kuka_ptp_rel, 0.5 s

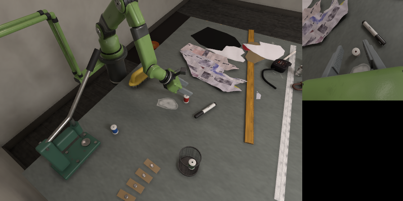R joints 17 45 115 84 47 16, 474 13 86, 50 52 -69, 72 -70 0, 56. Camera 745 -599 793, -41 50 -76, 82 57 -7

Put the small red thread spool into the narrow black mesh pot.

PTP_REL {A1 -0.13, A2 6.34, A3 -1.89, A4 5.02, A5 0.80, A6 -6.98}
GRIP(39.9)
